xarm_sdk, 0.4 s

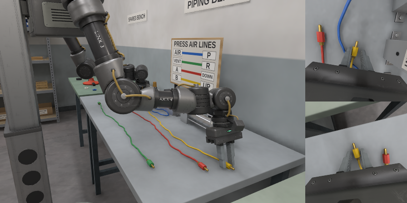R 434 -546 16, -2 -27 -96, -100 8 0, 26. L 511 199 16, 7 25 -97, 97 -25 0, 25. Base. Camera -84 -938 394, 50 82 -28, 86 -52 1
right.set_servo_cartesian([434.1, -546.4, 16.0, 179.9, -15.5, -94.6])
right.set_gripper_position(198)
left.set_servo_cartesian([511.0, 199.0, 16.2, 179.9, -15.1, 75.6])
left.set_gripper_position(193)
base.move(0.0, 0.0, 0.0)

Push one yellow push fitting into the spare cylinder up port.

right.set_gripper_position(0)
left.set_servo_cartesian([510.8, 199.0, 16.2, 179.9, -15.1, 75.6])
left.set_gripper_position(0)
base.move(-0.1, 0.0, 0.0)
